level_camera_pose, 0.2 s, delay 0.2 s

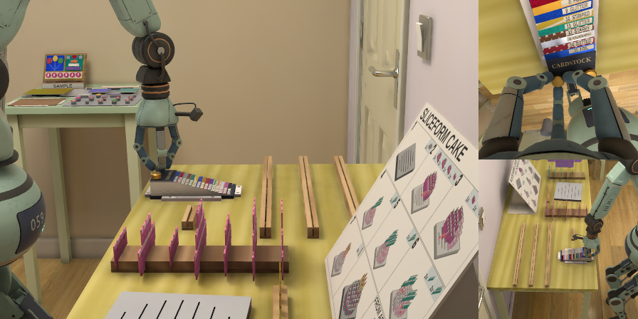R -182 405 1400, 0 100 0, -71 0 -70, 19, tips 0 -18 146, 15 9 146, -15 9 146. Base. Camera 463, -1 27 96, 100 2 0
R454601600500600500429500430019t500500500i500500500m500500500 B500500500

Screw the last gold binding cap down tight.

R454601600500600500461500408033t500493500i506504500m493504500
